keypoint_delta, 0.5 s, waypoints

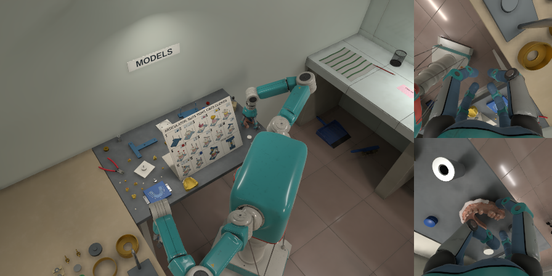R 269 1459 1355, 1 100 -1, 59 -1 -80, 19, tips 0 24 85, 38 0 124, 0 56 123, -38 0 124. L -152 1310 578, 1 100 0, -74 0 -67, 26, tips 0 20 123, 20 0 123, 0 -20 123, -20 0 123. Base. Camera 1474, 1 77 64, 100 -2 0

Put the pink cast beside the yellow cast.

R499487499498499504504499497t500500500i489500498m500500500r510500498 L500500500497500497503500503t500500500i500500500m500500500r500500500 B500500500
